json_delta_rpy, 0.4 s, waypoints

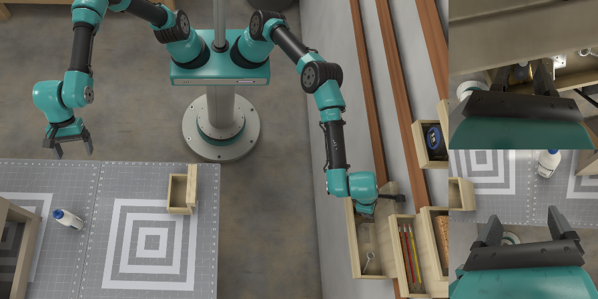R 693 -448 249, 54 9 -84, 15 -99 -1, 83. L 825 525 35, 17 41 -90, 93 -38 0, 44. Camera 1121 9 1253, -39 1 -92, 1 100 0

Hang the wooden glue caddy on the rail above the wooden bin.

{"left": {"position": {"x": -34.3, "y": -36.3, "z": 54.9}}}
